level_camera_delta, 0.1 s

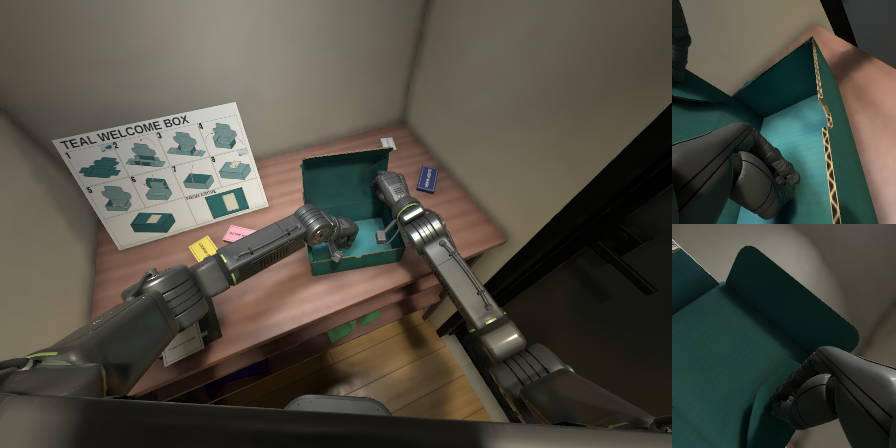R 97 529 495, -26 68 68, -25 -73 64, 0, tips 11 36 104, 18 42 105, 3 44 104, -11 42 102, -23 44 92. L 29 671 409, 0 100 1, -75 1 -66, 0, tips 10 -33 100, 19 -38 104, 3 -39 104, -11 -42 102, -23 -44 91. Base. Head 3 54. Camera 1504, 0 81 58, 100 0 0

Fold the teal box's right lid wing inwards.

R496502505500501500501t501504498i500500499m500500500r500500500l500500499 L498509499499500501500t500499500i501496501m499496502r500500500l500500500 B500500500
